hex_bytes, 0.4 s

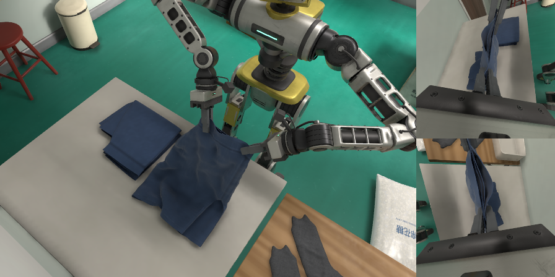R 12 762 563, 3 80 -60, -51 -50 -70, 6. L 126 759 483, -80 58 18, 52 50 70, 5. Base. Camera 1052, 2 82 57, 100 -2 0

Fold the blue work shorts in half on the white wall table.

8064918079708028A0F2B7FCB6A7FE7028126EEFFF800800800
